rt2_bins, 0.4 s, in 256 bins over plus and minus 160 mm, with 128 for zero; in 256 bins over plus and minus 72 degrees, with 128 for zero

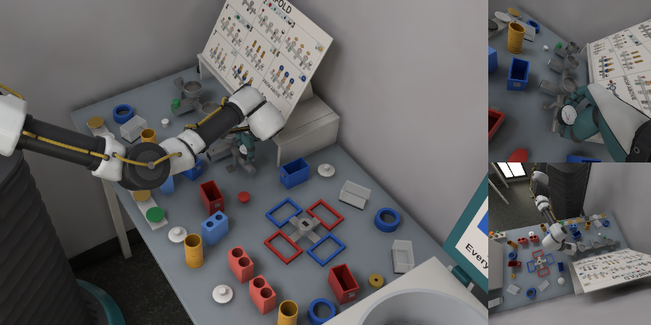R 458 -546 94, 0 1 -100, 80 60 0, 43, tips 15 18 124, 24 75 126, 7 76 126, -10 40 66, -22 39 59. Base. Camera -514 -887 1186, 63 23 -74, 34 -94 0

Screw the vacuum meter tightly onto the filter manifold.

0 128 128 127 127 129 99 157 128 128 128 128 125 128 128 127 128 128 128 128 128 128 128 128 128 128
